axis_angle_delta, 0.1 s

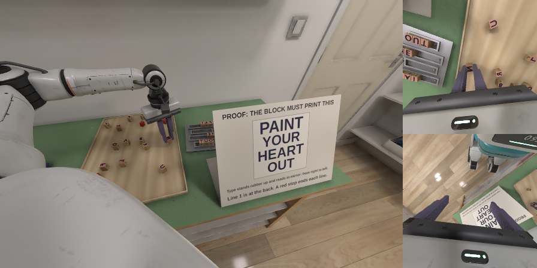R 343 -146 377, 0 0 -100, 0 100 0, 128. L 413 402 51, 1 0 -100, -93 37 -1, 19. Base. Head 34 43. Camera 139 46 465, 61 41 -68, 56 -83 0

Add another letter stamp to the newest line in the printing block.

left position: 0.4 -0.1 2.4; rotation: 0.00 0.01 1.00 1.7; gripper: 0.0
head: -0.2 0.0
